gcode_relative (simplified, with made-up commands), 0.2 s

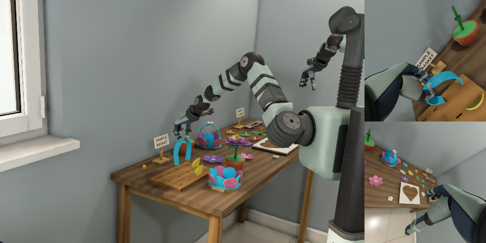R 536 -172 390, 0 0 -100, 100 0 0, 81, tips 13 -10 103, 18 89 104, 3 90 105, -11 90 102. L 583 404 150, -1 0 -100, -77 -64 1, 19, tips 13 -22 104, 20 -54 105, 5 -54 105, -8 -34 53. Base. Camera -1032 910 653, 93 -29 -24, -28 -96 5

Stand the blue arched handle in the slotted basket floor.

T2 G91 G1 X-2.9 Y-2.3 Z27.9 A0.0 B0.1 C-2.0 S4.8
T2 M100 (middle) 0.1 0.9 -0.6
T2 M100 (ring) 0.0 0.0 -1.4
